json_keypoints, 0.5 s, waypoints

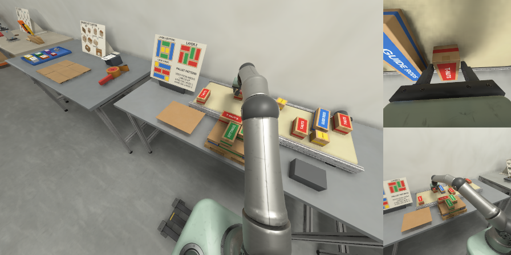R 781 270 42, 50 3 -87, -6 100 0, 68. Base. Camera -2 188 550, 55 32 -78, 50 -86 0
{"arm": {"points": [721.6, 266.3, 146.4, 784.1, 226.4, 42.4, 778.6, 313.8, 42.4]}, "base": [0.0, 0.0, 0.000]}

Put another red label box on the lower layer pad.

{"arm": {"points": [721.3, 266.0, 146.7, 783.4, 237.6, 42.7, 778.7, 303.0, 42.7]}, "base": [-0.5, -0.4, 0.000]}
